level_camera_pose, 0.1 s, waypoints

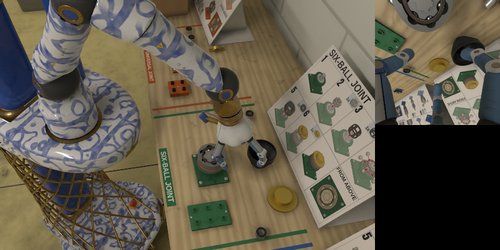R 143 742 514, 28 96 -6, 88 -23 42, 88, tips 0 -52 146, 45 26 146, -45 26 146. Base. Camera 867, 0 77 64, 100 0 0
R536686378528596494588477542088t500500500i500500500m500500500 B500500500

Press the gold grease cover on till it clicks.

R547686373522597497594479528088t500499500i500499500m499500500
